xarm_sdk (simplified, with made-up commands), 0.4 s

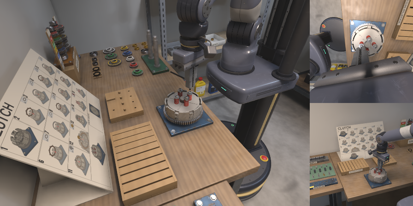R 394 185 1015, 0 1 -100, 94 35 1, 4. Base. Camera 635 631 1344, -20 -75 -63, -95 31 -8
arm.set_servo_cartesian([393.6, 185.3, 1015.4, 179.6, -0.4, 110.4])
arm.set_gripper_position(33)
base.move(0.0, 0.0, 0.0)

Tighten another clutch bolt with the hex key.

arm.set_servo_cartesian([393.6, 185.1, 1010.9, 179.8, 0.1, 163.6])
arm.set_gripper_position(3)
base.move(0.0, -0.1, 0.0)
